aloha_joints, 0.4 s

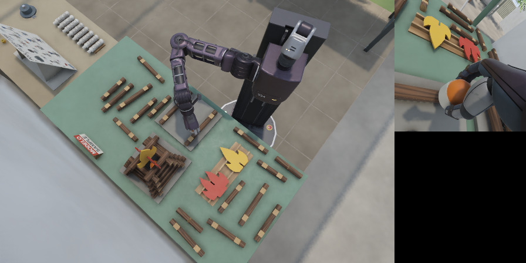R joints 112 100 -119 129 92 -50 -16, 350 -290 102, 1 0 -100, 73 68 1, 43, tips 12 10 105, 21 66 105, 5 66 105, -8 35 47, -18 35 43. Torso joints 612. Base. Camera 712 -137 1225, -29 -11 -95, -36 93 0
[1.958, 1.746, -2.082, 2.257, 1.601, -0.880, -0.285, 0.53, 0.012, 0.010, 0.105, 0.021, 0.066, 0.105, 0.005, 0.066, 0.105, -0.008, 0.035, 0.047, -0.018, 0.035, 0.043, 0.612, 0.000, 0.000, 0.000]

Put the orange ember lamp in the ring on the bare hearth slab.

[1.964, 2.002, -2.097, 2.139, 1.839, -1.078, -0.905, 0.35, 0.015, 0.034, 0.100, 0.019, 0.053, 0.103, 0.005, 0.054, 0.102, -0.008, 0.035, 0.047, -0.018, 0.035, 0.043, 0.613, 0.000, 0.000, 0.000]
